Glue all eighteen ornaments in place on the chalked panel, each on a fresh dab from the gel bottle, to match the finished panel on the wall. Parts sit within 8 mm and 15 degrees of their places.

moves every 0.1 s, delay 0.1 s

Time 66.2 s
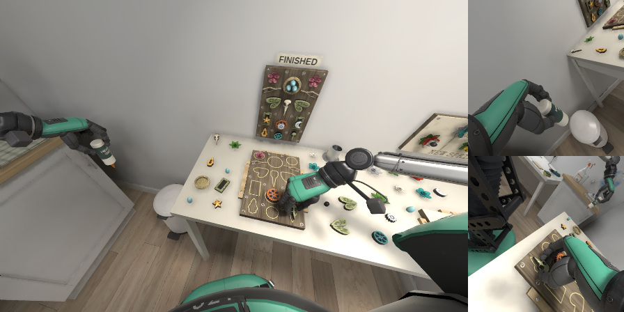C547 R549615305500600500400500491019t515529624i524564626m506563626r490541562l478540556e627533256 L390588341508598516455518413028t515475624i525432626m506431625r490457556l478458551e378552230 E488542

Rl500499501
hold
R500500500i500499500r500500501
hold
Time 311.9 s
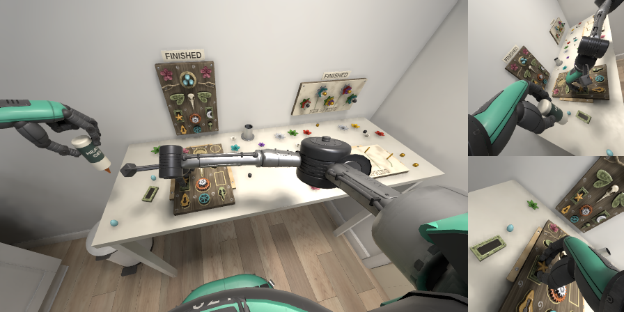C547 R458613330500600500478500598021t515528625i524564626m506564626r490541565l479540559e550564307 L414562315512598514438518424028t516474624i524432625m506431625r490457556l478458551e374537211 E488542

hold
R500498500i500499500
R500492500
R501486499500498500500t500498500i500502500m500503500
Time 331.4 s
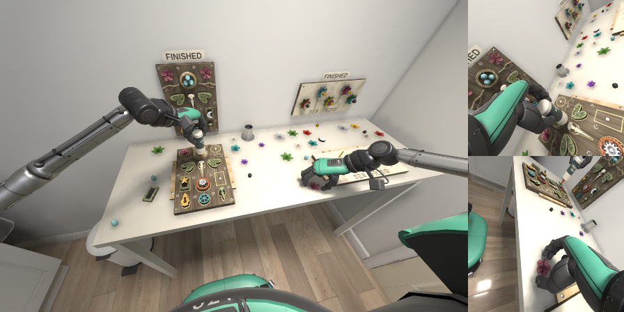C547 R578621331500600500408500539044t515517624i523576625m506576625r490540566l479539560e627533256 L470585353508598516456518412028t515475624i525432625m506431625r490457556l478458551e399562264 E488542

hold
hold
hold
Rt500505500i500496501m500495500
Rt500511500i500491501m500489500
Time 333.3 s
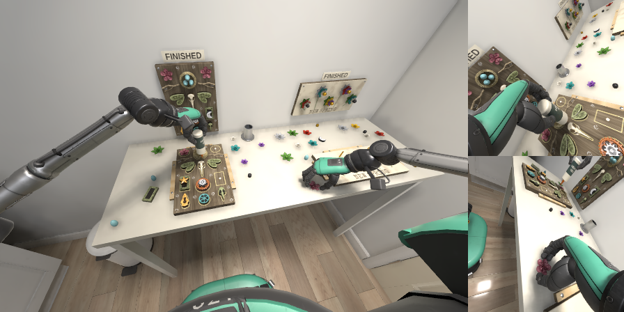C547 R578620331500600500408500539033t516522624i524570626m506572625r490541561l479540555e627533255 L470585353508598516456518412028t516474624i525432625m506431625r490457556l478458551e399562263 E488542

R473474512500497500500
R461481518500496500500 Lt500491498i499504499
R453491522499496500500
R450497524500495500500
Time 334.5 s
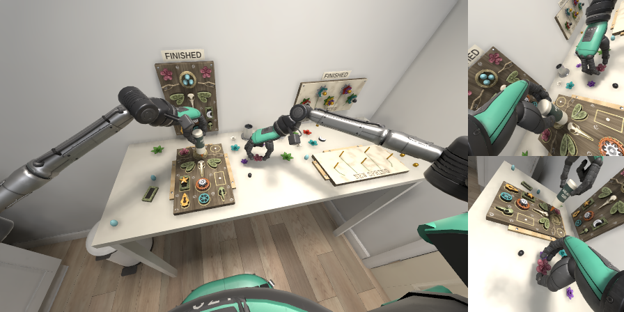C547 R523610356500600499402500521033t516522624i524570626m506572625r490541561l479540555e603551293 L470584353508598516456518412028t515474624i524432625m506431625r490457556l478458551e399562263 E488542

R451499523501495500500
R450499524501496500500e448502525
R450500524501496500500e444499522
R452502523501495500500
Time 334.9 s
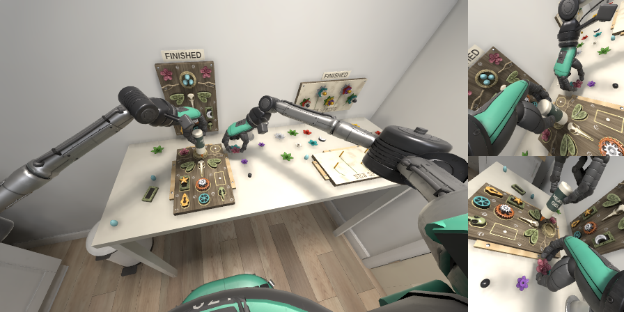C547 R501610367500600499401500514033t516522624i524570626m506572625r490541561l479540555e581555305 L470585353508598516456518412028t515474624i524432625m506431625r490457556l478458551e399562263 E488542

R457505521501496501500
R468505516501497501500
R481507510501498500500
R493505505
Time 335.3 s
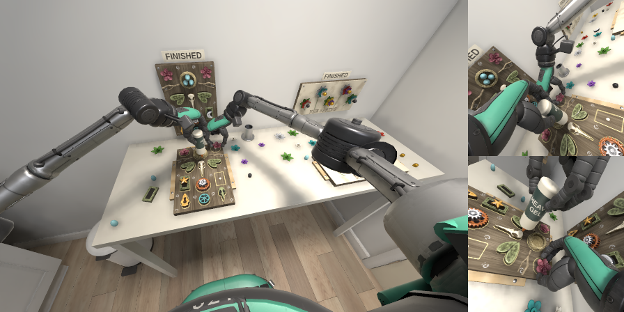C547 R483612375500600499400500507033t516522624i524570626m506572625r490541561l479540555e556554310 L470585353508598516456518412028t515474624i524432625m506431625r490457556l478458551e399562263 E488542

R499501501
hold
hold
hold
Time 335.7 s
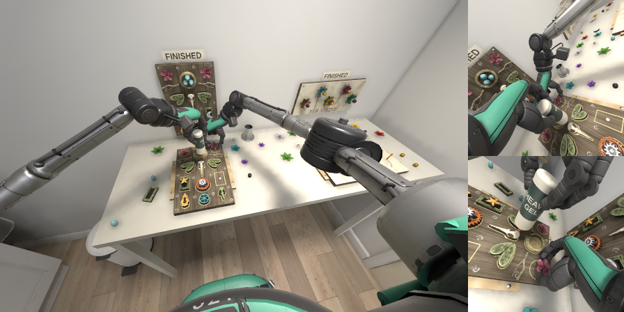C547 R481613376500600500400500506033t516522624i524570626m506572625r490541561l479540555e552554310 L470585353508598516456518412028t515474624i524432625m506431625r490457556l478458551e399562263 E488542

hold
R503502499500499500500
R505504497
R503505498
R501506499
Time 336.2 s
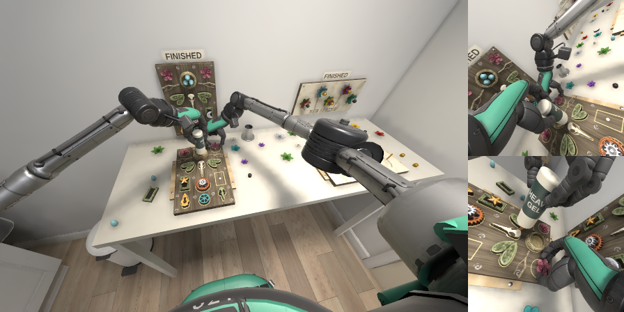C547 R482614376500600500400500506033t516522624i524570626m506572625r490541561l479540555e553555310 L470585353508598516456518412028t515474624i524432625m506431625r490457556l478458551e399562263 E488542

R499505499
R500504500t499502500
R500502500t500501500i500499500m500499500
Rt500499500i500501500m500501500
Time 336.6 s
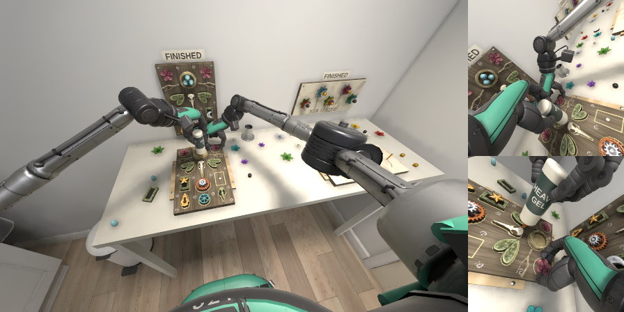C547 R482617376500600500400500506033t516522624i524570626m506572625r490541561l479540555e553556310 L470585353508598516456518412028t515474624i524432625m506431625r490457556l478458551e399562263 E488542

Ri500502500m500502500
Rt500498500i500503500m500502500
Rt500498500i500503500m500503500
Ri500504500m500502500r500500502l500500502
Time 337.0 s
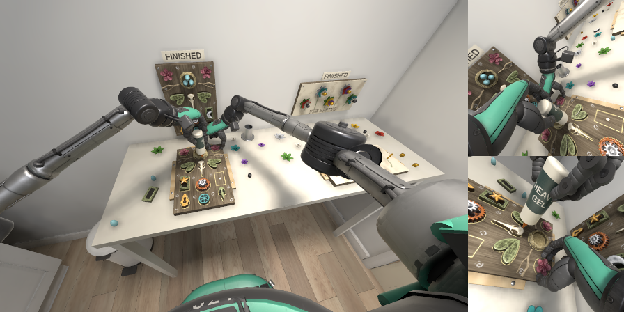C547 R482617376500600500400500506037t515520624i524572626m506574625r490541561l479540555e552556310 L470585353508598516456518412028t515474624i524432625m506431625r490457556l478458551e399562263 E488542

Rl500499502
Rt500499500r500499503l500499503
Rr500500502l500500502
Rr500500502
Rr500500502l500500501
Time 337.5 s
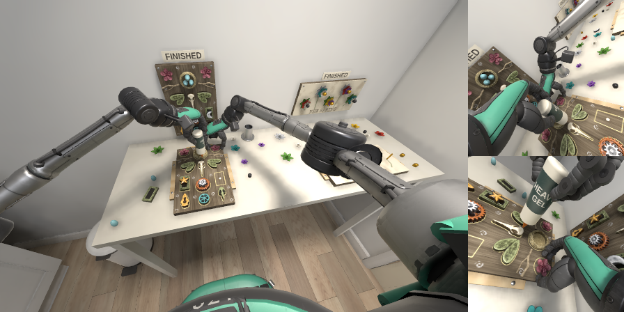C547 R482617376500600500400500506042t515519624i524576626m507576625r490540565l478539558e553556310 L470585353508598516456518412028t515474624i524432625m506431625r490457556l478458551e399562263 E488542

hold
L499499499
L494499498
R500499500 L487499497
R500493500 L475500495
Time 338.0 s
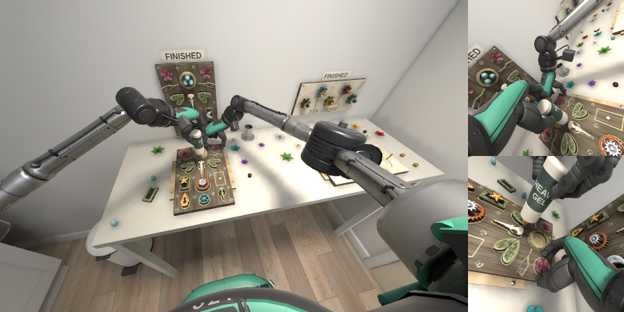C547 R482617376500600500400500506042t515519624i524576626m507576625r490540566l478539559e552556310 L468585352508598516456518412028t515474624i524432625m506431625r490457556l478458551e398562263 E488542

R498486498 L464500492
R489480488 L457499490
R479479477 L454499489
R471486468e510494501 L452499489
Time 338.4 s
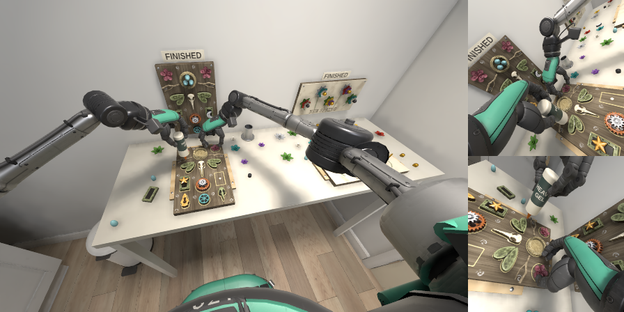C547 R479610372500600500400500506042t515519624i524576626m507576625r490540566l478539559e555555310 L452585349508598516456518412028t515474624i524432625m506431625r490457556l478458551e391561254 E488542

R466494463 L452500490
R464498462499501500500 L452500490
R464500462 L452500490
R464500462500501500500 L452499490
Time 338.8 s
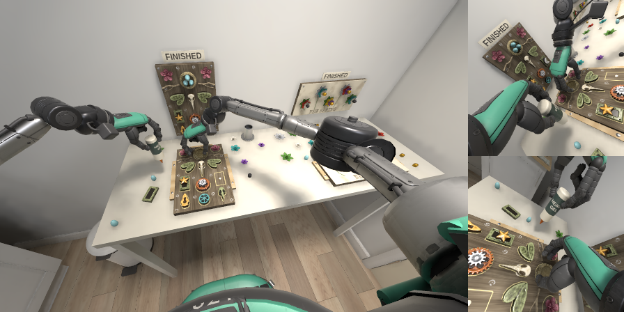C547 R464608357500600500400500507042t515519624i524576626m507576625r490540566l478539559e557553311 L431585344508598516455518412028t515474624i524432625m506431625r490457556l478458551e383557241 E488542

R464500461 L452499490
R463499461e483496501 L455499490
R464500462 L460499492e493489483
R465503463500501500500 L471500494
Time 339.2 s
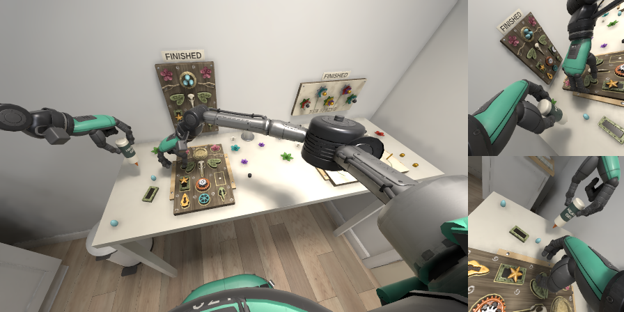C547 R448608340500600500400500507042t515519624i524576626m507576625r490540566l478539559e551553311 L411584339508598516455518412028t515474624i524432625m506431625r490457556l478458551e378553231 E488542

R465506464 L483499496
R467512466 L493500498
R471515470500501500500
R480514479
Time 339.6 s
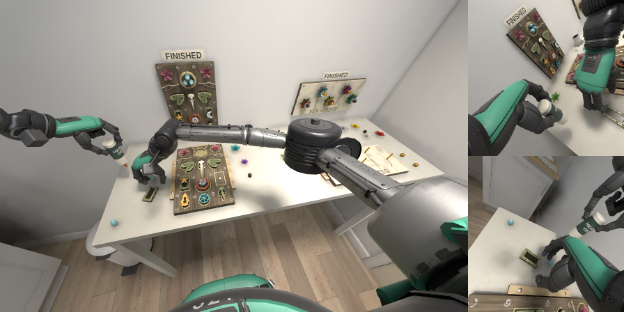C547 R433612325500600500400500508042t515519624i524576626m507576625r490540566l478539559e541554309 L404584338508598516455518412028t515474624i524432625m506431625r490457556l478458551e377550227 E488542

R489511488
R496506494
hold
hold
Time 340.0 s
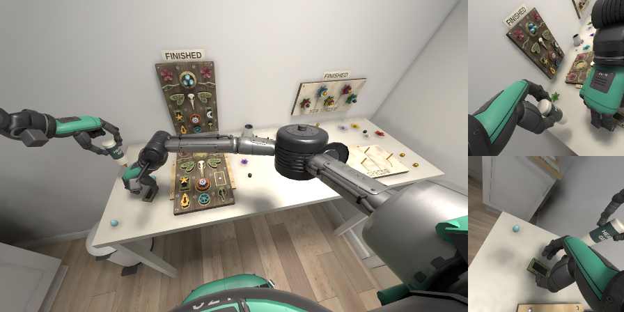C547 R428616320500600500400500509042t515519624i524576626m507576625r490540566l478539559e535556307 L404585338508598516455518412028t515474624i524432625m506431625r490457556l478458551e377550227 E488542

hold
hold
R500502502500503500500
R500504503500505500500
R500509501
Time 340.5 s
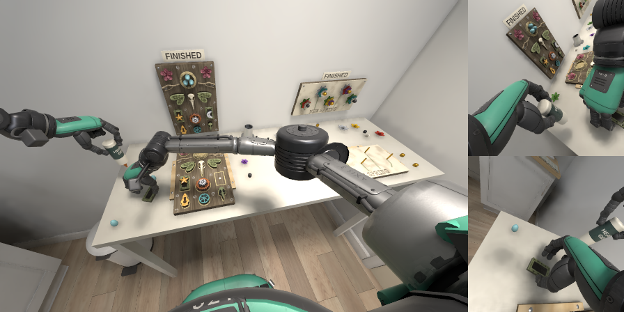C547 R428616320500600500401500512042t515519624i524576626m507576625r490540566l478539559e535556307 L404585338508598516455518412028t515474624i524432625m506431625r490457556l478458551e377550227 E488542

R501513500e499503498
R501511500
R500507500
hold
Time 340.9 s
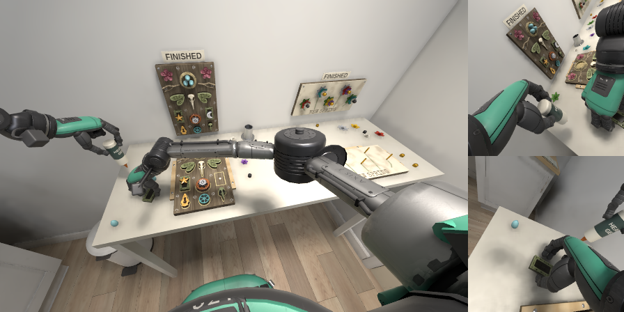C547 R428621321500600500401500513042t515519624i524576626m507576625r490540566l478539559e535558306 L404585338508598516455518412028t515474624i524432625m506431625r490457556l478458551e377550228 E488542

hold
Rt500502500i500497500m500498500
Rt500508500i500491500m500492500
Rt500512500i500487500m500488500
Rt500511500i500489500m500489500
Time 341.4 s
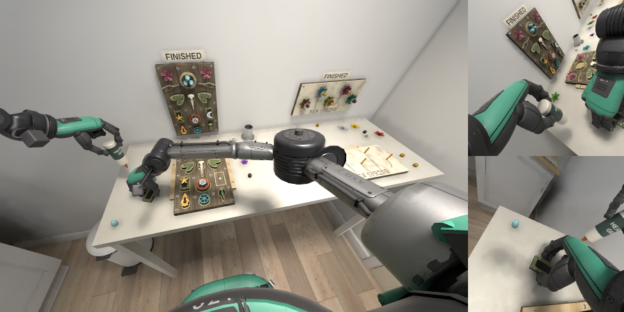C547 R428621321500600500401500513029t515524625i524569626m507569625r490540566l478539559e534558306 L404585338508598516455518412028t515474624i524432625m506431625r490457556l478458551e377550228 E488542

Rt500502499i499499499m500500499r500500499l501500500
Rr500500497l501500498
hold
Rt500506499i500497500m500498500r500500497l500500497
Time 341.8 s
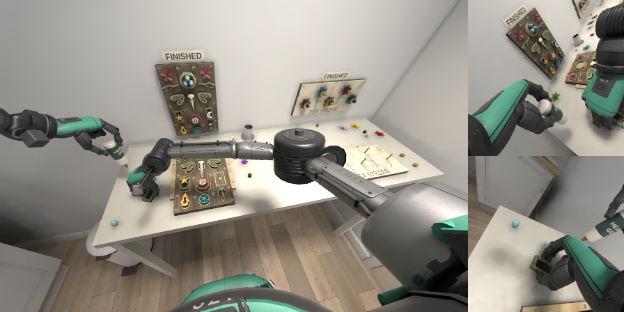C547 R428622321500600500401500513030t515524624i523569625m507569625r490540564l479539558e534558306 L404585338508598516455518412028t515474624i524432625m506431625r490457556l478458551e377550228 E488542

hold
hold
Rt501505499i500497499m500497499r499501498l500501499
hold
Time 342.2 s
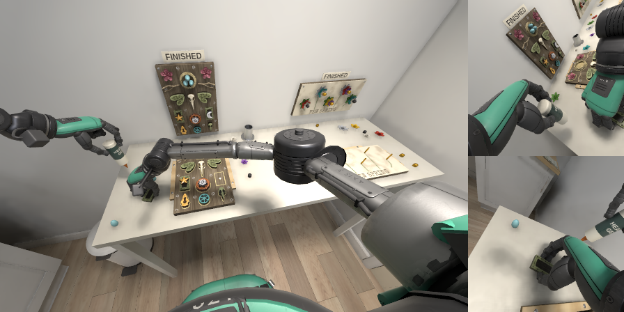C547 R428621321500600500401500513029t515524624i524568626m507569625r490540562l479539556e534558306 L404585338508598516455518412028t515474624i524432625m506431625r490457556l478458551e377550228 E488542

hold
R500494499
R502485500
R508473502500499500500
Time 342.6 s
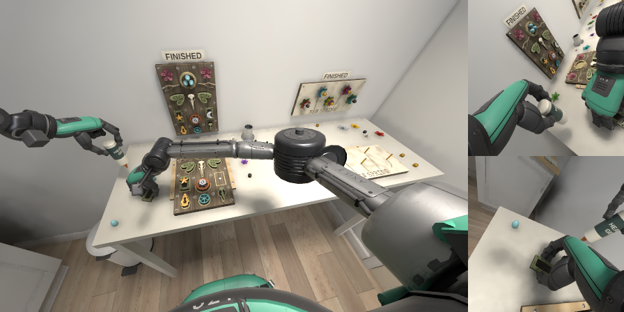C547 R429620321500600500401500513029t515524624i524568625m507569625r490541561l478540555e535558306 L404585338508598516455518412028t515474624i524432625m506431625r490457556l478458551e377550228 E488542

R517467503500497500500
R532474507500494500500
R545485510499492500500e543493508
R551492512499492500500e547495505
